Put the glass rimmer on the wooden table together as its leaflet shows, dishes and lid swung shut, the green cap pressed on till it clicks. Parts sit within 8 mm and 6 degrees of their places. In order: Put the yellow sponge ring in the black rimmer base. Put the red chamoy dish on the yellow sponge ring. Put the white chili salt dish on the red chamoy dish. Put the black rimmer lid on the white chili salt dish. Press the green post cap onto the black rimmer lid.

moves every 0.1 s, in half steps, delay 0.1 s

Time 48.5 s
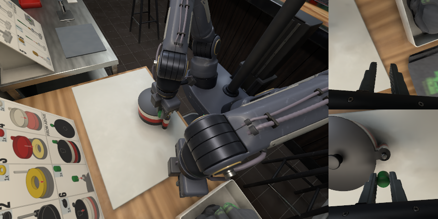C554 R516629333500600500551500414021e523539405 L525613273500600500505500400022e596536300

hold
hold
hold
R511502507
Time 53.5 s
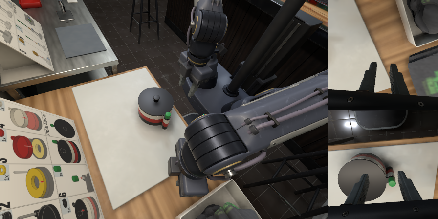C554 R537607351500600499551500414050e538529428 L525613273500600500505500400022e596536300

R513492513
hold
R501500502
hold
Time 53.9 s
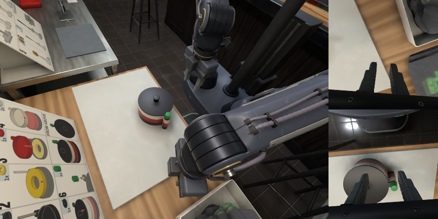C554 R539606353500600500551500414050e539528430 L525613273500600500505500400022e596536300

hold
hold
hold
hold
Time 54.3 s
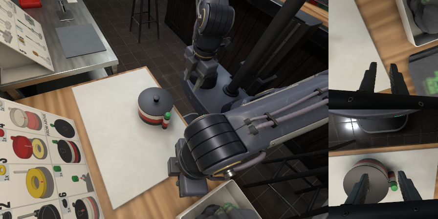C554 R539606353500600500551500414050e539528430 L525613273500600500505500400022e596536300

hold
hold
hold
hold
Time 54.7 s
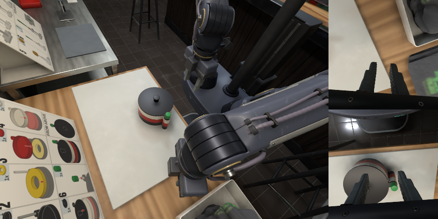C554 R539606353500600500551500414050e539528430 L525613273500600500505500400022e596536300

done
